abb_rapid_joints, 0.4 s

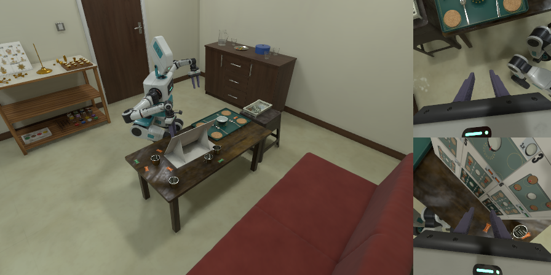R joints 99 110 -82 128 95 -99 23, 269 -469 160, 10 -1 -99, -8 -100 0, 48. L joints 108 90 -82 129 108 -95 -3, 335 329 218, 18 -19 -97, -71 -71 0, 45. Torso joints 26. Base. Camera 675 -1948 1245, -8 80 -59, 99 11 2
T_ROB_R: MoveAbsJ [99.0,110.4,-82.3,128.1,95.0,-99.1,22.7], vmax, fine, tool0;
T_ROB_R: g_MoveTo 47.7;
T_ROB_L: MoveAbsJ [107.9,90.0,-81.6,129.3,108.1,-94.9,-2.5], vmax, fine, tool0;
T_ROB_L: g_MoveTo 44.7;
Set_torso [26.1];
Set_base [0.0,0.0,0.0];

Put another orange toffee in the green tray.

T_ROB_R: MoveAbsJ [96.6,125.4,-92.9,130.5,88.0,-92.7,23.6], vmax, fine, tool0;
T_ROB_L: MoveAbsJ [107.5,90.4,-82.0,129.7,107.6,-94.2,-2.7], vmax, fine, tool0;
Set_torso [30.7];
